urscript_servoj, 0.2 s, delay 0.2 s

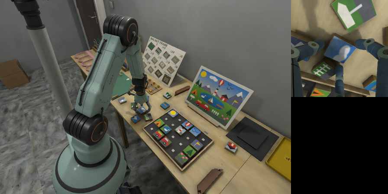R joints -30 35 124 -12 16 39, 329 207 30, 1 0 -100, 100 4 1, 66, tips 0 -41 146, 35 20 147, -36 20 146. Torso joints 295. Base. Camera 0 -418 805, 36 63 -69, 85 -53 -4
servoj([-0.5298, 0.6075, 2.1562, -0.2113, 0.2784, 0.6858])
rq_move(137)
set_thumb([0.000, -0.041, 0.146])
set_index([0.035, 0.020, 0.147])
set_middle([-0.036, 0.020, 0.146])
set_torso([0.295])
set_base([0.000, 0.000, 0.0000])

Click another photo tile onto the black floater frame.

rq_move(173)
set_thumb([0.000, -0.030, 0.146])
set_index([0.025, 0.015, 0.146])
set_middle([-0.025, 0.015, 0.146])
set_base([0.000, 0.000, -0.0001])
